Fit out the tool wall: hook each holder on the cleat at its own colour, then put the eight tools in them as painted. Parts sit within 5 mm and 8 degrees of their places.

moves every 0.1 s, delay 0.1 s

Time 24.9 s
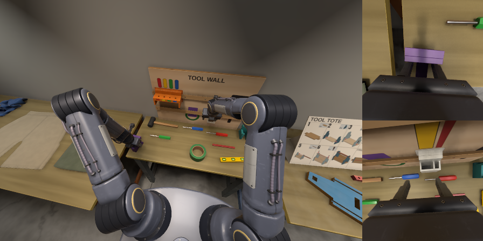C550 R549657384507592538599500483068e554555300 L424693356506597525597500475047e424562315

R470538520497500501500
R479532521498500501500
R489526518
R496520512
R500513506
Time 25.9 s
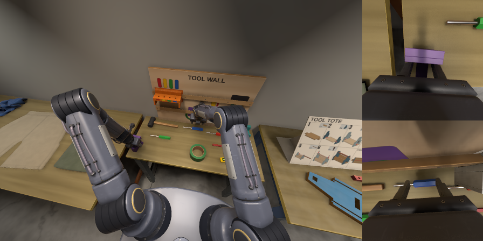C550 R534680395505594533599500483068e544577315 L424693356506597525597500475047e424562315

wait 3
R502499499
hold
R501499499
hold
R500499499500500500462
R501501499
R501505501
R501512503
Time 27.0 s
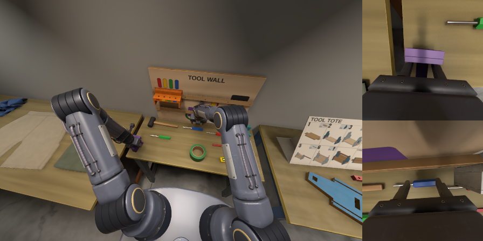C550 R534680395505594533599500483068e545577315 L424693356506597525597500475047e424562315

R501516504
R502516504
R501513503501499500500
R501510501
R501507499
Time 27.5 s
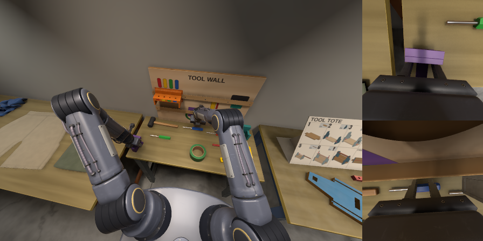C550 R535688398505594533599500484030e544584318 L424693355506597525597500475047e424562315

R501504498
R500502496
R499501492
R499500488
R498499483
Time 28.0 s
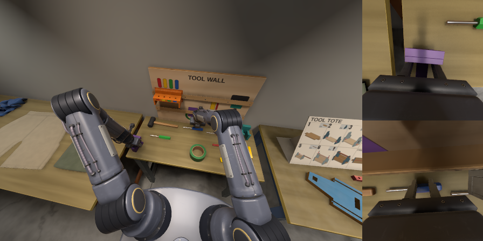C550 R534691396505594534599500484030e544585318 L424693355506597525597500475047e424562315

R497499478
R497499475
R497499475
R497499478
R497499482
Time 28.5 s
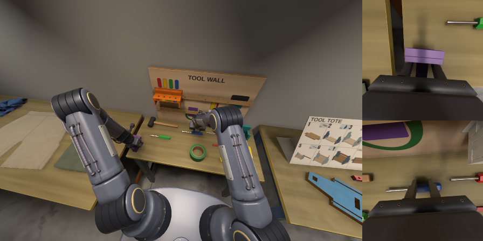C550 R533691385505594534599500484030e540577314 L424693356506597525597500475047e424562315

R499496488
R500492493
R501485497
R501478498
R500479498
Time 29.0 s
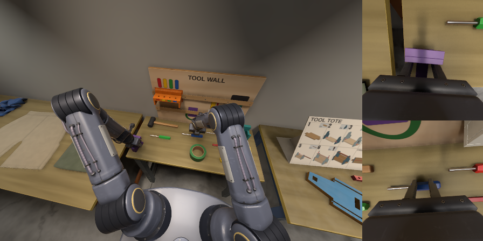C550 R532689380505594534599500484030e539572311 L424693356506597525597500475047e424562315

R500485498
R500492498
hold
hold
hold
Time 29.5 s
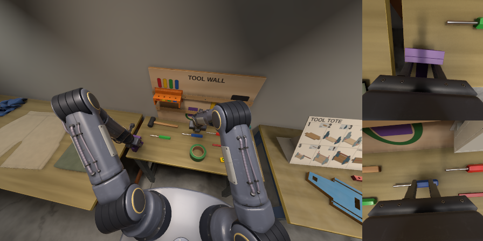C550 R532681379505594534599500484030e540567308 L424693356506597525597500475047e424562315

hold
L501499499500501500460
L501499499500501500460
L500499499500500500460
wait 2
L501499499500500500464
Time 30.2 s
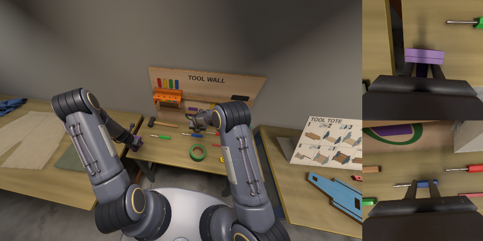C550 R532681379505594534599500484030e540567308 L424693356506597525597500474036e424562315

hold
hold
R502499499
R504499497 L500497499
R508498495501501500500 L501495499
R520495491502501500500 L504489500
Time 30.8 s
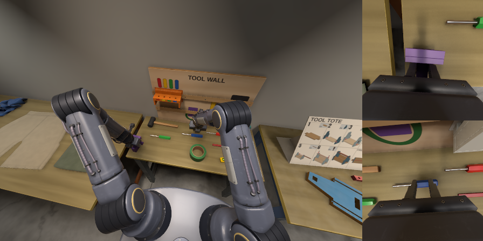C550 R532681379505594534599500484030e540567308 L424692355507597525597500474027e424562315

R533492487503501500500 L509483502
R548489486504501499500 L523477506
R556488487505501499500 L537476510500499500500e545484501
R562487490505501499500 L551479515500498500500e558487504
R564487491505501499500 L561482518
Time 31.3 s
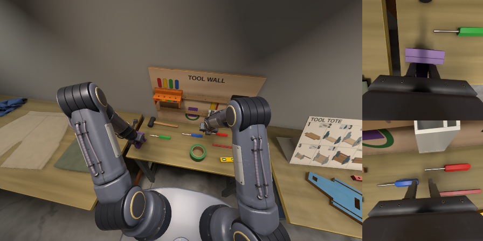C550 R552677373507592539598500482030e550559304 L433684358507597525597500475027e437555313

R562487492505501499500 L564484519500499500500
R563487492505501499500 L567484520500499500500
R562487492505501499500 L566484520501499500500
R563488492505501499500 L567484520501499500500
R562491492506502499500 L567484520501499500500
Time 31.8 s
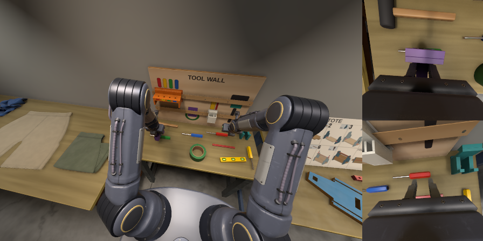C550 R586670369509587548598500481030e575554296 L467675369506597525597500478027e471552312

R560495493506502499500 L566485519500498500500e557515486
R554503495504501499500 L565485519e552518487
R546509498504501499500 L565485520500499499500e544521489
R530513501 L559487520501499499500
R516512503 L552489520
